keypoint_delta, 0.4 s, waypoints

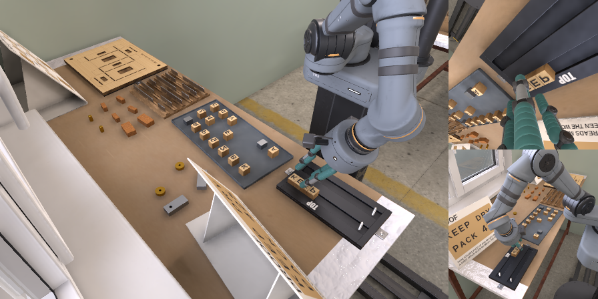R 190 610 548, -32 88 35, 59 47 -66, 39. Base. Camera 1474, -2 69 73, 100 3 0

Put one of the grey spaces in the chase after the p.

R460500580497498503503502497 B500501500
